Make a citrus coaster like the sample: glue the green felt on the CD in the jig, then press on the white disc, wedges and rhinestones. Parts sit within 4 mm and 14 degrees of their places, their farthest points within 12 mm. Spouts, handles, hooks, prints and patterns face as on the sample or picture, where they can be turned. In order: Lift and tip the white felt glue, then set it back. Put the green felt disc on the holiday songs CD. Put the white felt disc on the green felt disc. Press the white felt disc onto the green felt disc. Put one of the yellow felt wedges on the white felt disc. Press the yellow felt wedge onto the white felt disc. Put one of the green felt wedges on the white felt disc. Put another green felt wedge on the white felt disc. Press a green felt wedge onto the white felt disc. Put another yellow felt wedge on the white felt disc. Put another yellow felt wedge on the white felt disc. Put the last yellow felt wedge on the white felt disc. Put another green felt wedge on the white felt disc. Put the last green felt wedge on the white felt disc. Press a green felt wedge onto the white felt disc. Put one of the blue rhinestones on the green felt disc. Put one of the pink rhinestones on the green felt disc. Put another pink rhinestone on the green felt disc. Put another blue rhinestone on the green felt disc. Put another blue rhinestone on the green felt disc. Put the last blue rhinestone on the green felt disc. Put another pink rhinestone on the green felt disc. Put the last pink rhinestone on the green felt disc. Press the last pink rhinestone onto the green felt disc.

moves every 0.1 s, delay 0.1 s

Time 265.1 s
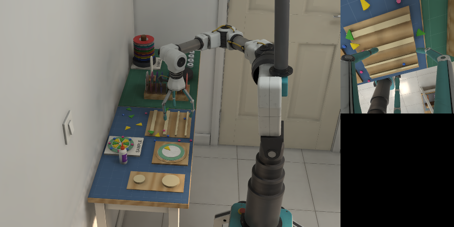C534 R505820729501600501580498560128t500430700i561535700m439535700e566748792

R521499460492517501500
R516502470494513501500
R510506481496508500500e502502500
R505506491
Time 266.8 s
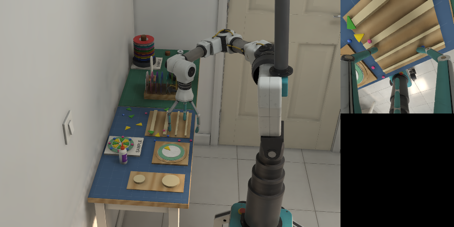C534 R512827715499600492591504542129t500429700i561535700m439535700e566753791

R502499516i502501500
R502499516
R502500516
R502500516i502502500
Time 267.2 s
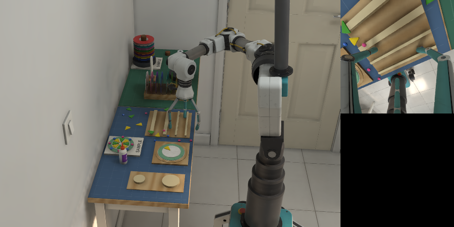C534 R513827720499600492591504541129t500429700i561535700m439535700e571752793

R502500516
R502499516
R502499516
R502500515i503501500
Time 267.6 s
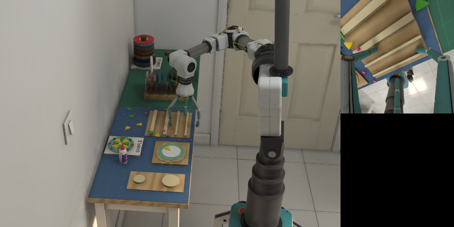C534 R513827726499600492591504542129t500429700i561536700m439535700e576750795

R502500512i502501499
R502500510
R501501508
R501501507i499499500
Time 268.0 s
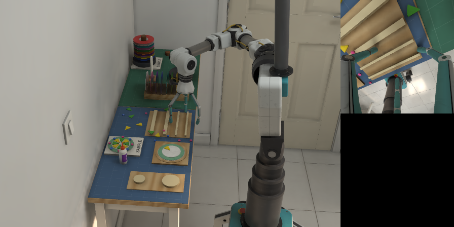C534 R514827732499600492591504542131t500429700i563537699m439535700e581749796

R501501507
R502500507
R502499507
R501497504
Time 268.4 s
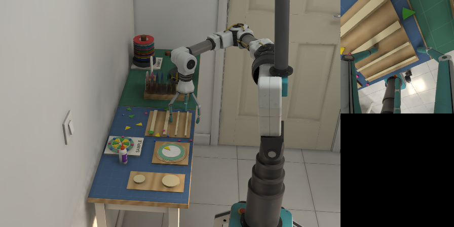C534 R514828735499600492591504541130t500429700i562536699m439535700e583748797

R500495502
R500491500
R501487500
R501486500
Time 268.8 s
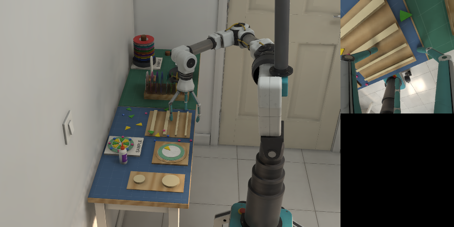C534 R514827736499600492591504541130t500429700i562536699m439535700e584747797

R501487500
hold
hold
hold
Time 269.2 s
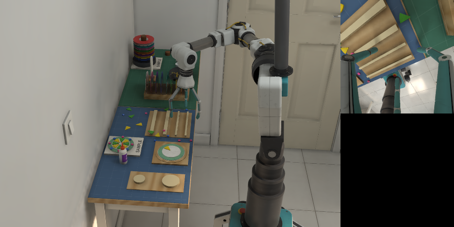C534 R514823737499600492591504541130t500429700i562536699m439535700e585746797

R499493500500499500500t500502500i496498501m502499500
R496488503500497500500t500508500i491495501m507496500
R487489510501492500500t500512500i489494500m510494500
R478495518503487501500t500511500i490494500m510494500
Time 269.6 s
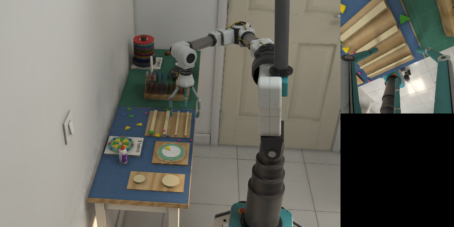C534 R514821737499600492590504543123t500432700i558534700m441534700e584746797

R471499523503483501500t500512500i490494500m510494500
R469499525504481501500t500512500i490494500m510494500
R469499525504481500500t500512500i490494500m510494500e483499496
R470499525504481501500t500512500i490494500m510494500e484498496
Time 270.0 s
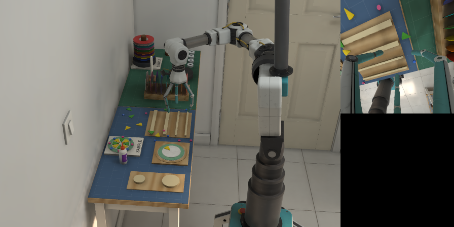C534 R504820745500600495580503559091t500448700i545526700m454526700e580746796

R473502523503483501500t500512500i490494500m510494500e486499496
R477506519503485500500t500512500i489494500m511494500
R485509512502490500500t500512500i489494500m511494500
R493510505t500512500i489494500m511494500
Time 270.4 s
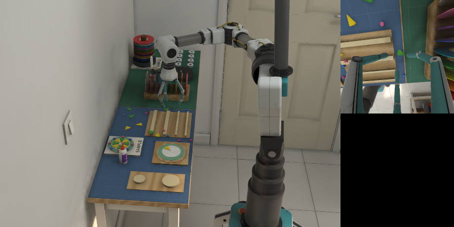C534 R494821755501600498565501576061t500464700i532518700m467519700e573746795

R499507501t500513500i489494500m511494500
Rt500512500i489494500m511494500
Rt500506500i495497500m505497500
Rt500503500i496497500m505497500
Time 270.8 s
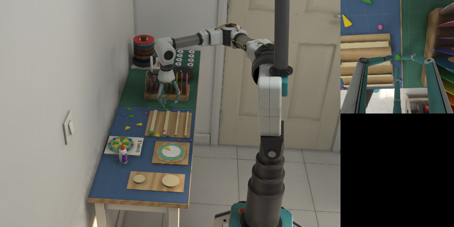C534 R492824756501600499562500579029t500481700i518511700m481511700e572747794

Rt500504499i495497499m505497499
R500500499t500501500i498499500m502499500
R500505499501500501500
R500511499m499500500
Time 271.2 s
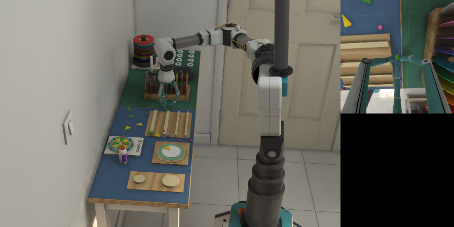C534 R492824756501600499562500578017t500485699i513507699m487508699e572747794

R501513499
R501511499
R501506499
R501502499
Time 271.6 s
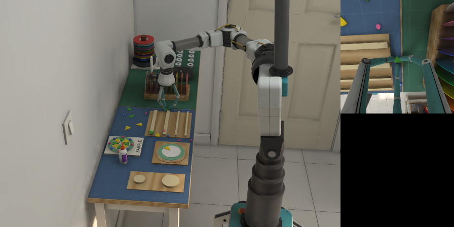C534 R492829756500600500562500578019t500484700i514508700m486508699e572748794

hold
hold
Rt500505500i496497500m504498500
hold
Rt500505500
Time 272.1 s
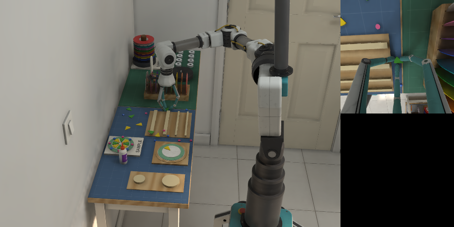C534 R492829756500600500562500578018t500485700i513508700m487507699e572749794

Rt500505500i495497500m504498500
Rt500503499i496498499m504498499
Rt500504498i495497498
Rt500505498i494496498m505497498
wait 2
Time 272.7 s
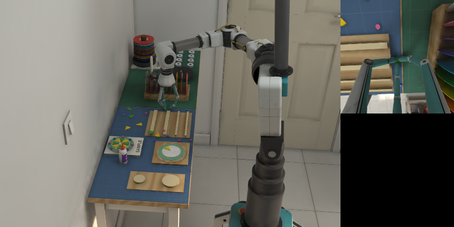C534 R492829756500600500562500578007t500492698i510505699m490506699e572749794

hold
R501492499
R501483497500499500500
R501474485500498500500
R502471471500496500500
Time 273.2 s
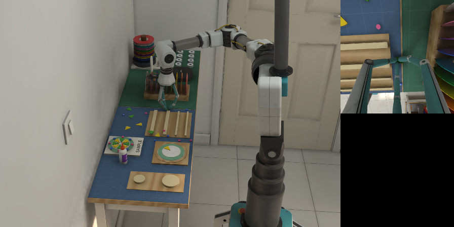C534 R492827756500600500562500579006t500492699i509505700m491505699e572748794

R503479455500494500500
R504489445500493500500
R504497439500493500500
R504499438500493500500
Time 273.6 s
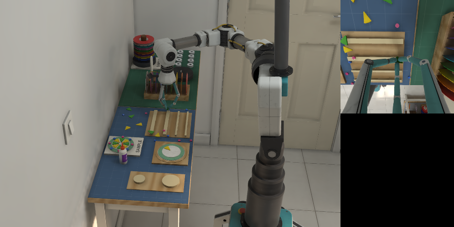C534 R492820743499600500557500582006t500492699i509505700m491505699e567748792

R504499438500492500500e467507482
R504499439500492500500e465505479
R504499439500492499500
R504500438500493499500
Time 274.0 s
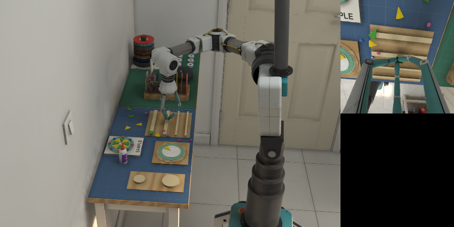C534 R493820720499600500548500588006t500492699i509505700m491505699e554750785

R504499438500492500500
R504499438500492501500
R504499439499492500500
R504499439499493500500
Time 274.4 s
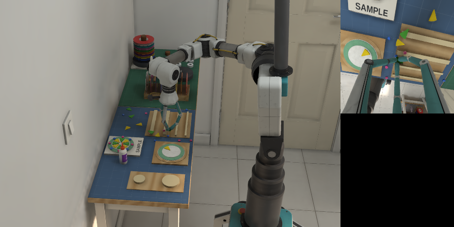C534 R494820698500600501539499592006t500492699i509505700m491505699e539753774

R504499439499493500500
R504499439500493501500
R504499442500493500500
R504500449500493500500
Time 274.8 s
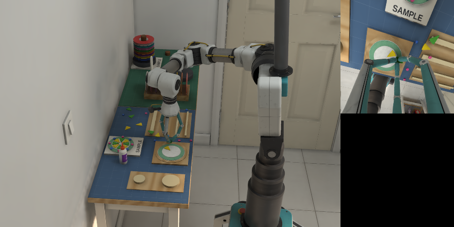C534 R495820676500600500531500595006t500492699i509505700m491505699e525756758

R503503464500495500500
R502506479
R501506491
hold
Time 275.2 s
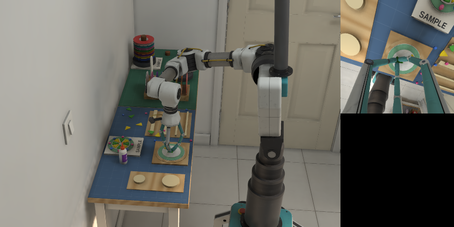C534 R496821661500600501524499597006t500492699i509505700m491505699e518757746

hold
R501499499
hold
R501499499500499500500
R501500499500497500500
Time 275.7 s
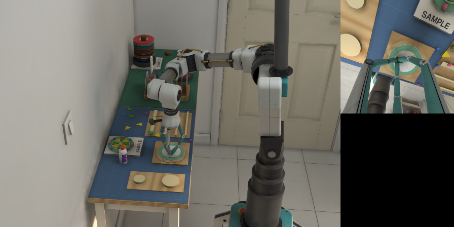C534 R496822661500600500524500597006t500492699i509505700m491505699e518758746

R501501499500495500500
R502503500500494500500
R502504500500493500500
R502506499500494500500
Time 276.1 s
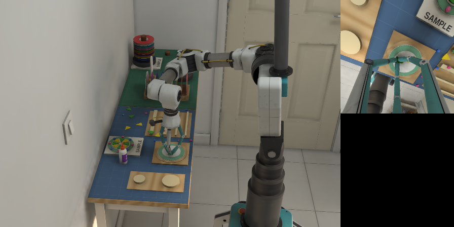C534 R496823661500600500518500598006t500492699i509505700m491505699e518758746

R501506499
hold
R500501499
hold
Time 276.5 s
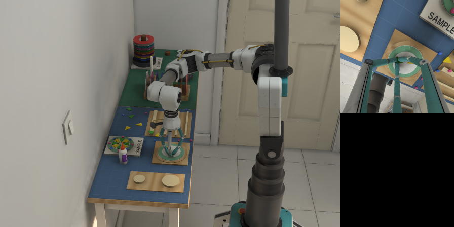C534 R496825661500600500514500599006t500492699i509505700m491505699e519758746

hold
Rt500502499i496498498
Rt500499500i498500499m502500500
Rt500496501i501501500m499501501
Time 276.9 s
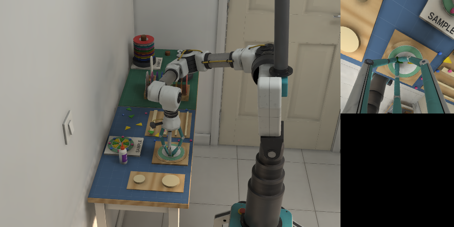C534 R496825661500600500514500599006t500492699i509505699m491505699e519759746

Rt500495501m498502500
Ri502501500
hold
R501498500501500500500
R501495501502500500500
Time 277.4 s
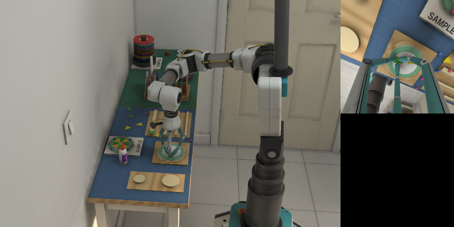C534 R496825661500600500514500599012t500487700i510506699m489506699e519759746

R501494503505500499500
R501495506507500499500
R501499507508500499500
R501503505
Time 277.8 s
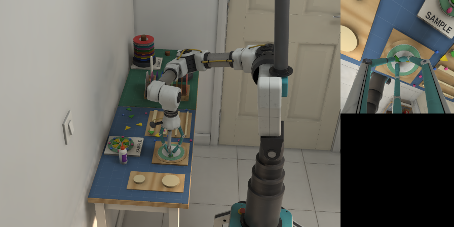C534 R496824662501600505514495599013t500487700i511506699m489507699e517757745

R502505502
hold
R501499499
R501494499
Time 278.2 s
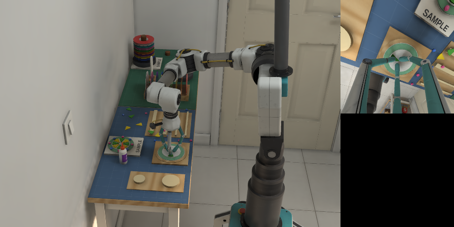C534 R497825664501600509514491599012t500488699i511506699m489507699e517756744

R501492499
hold
hold
hold
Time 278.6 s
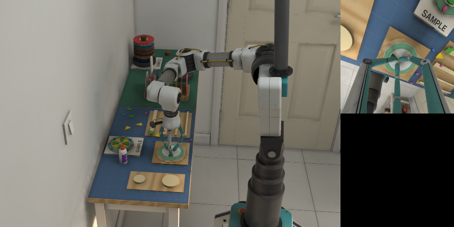C534 R497823664501600509514491599013t500487700i511506699m489507699e516755744

R498493502501502500500t500497500i503502500m497501500
R495488508500507501500
R486488523499519502500
R479493539498532503500
